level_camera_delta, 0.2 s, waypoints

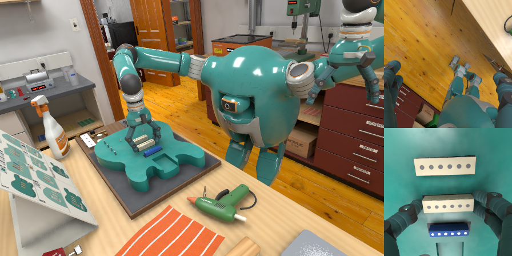R -227 459 756, 1 100 1, 77 -1 63, 70, tips 0 -44 145, 12 43 147, -12 43 146. L 361 263 570, 0 100 0, -99 1 13, 126, tips 0 75 145, 12 -74 147, -12 -74 147. Base. Camera 1397, -5 48 88, 99 11 0

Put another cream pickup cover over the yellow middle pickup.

R500500500500500500506t500497500i500503500m500502500 L500500500 B500500500
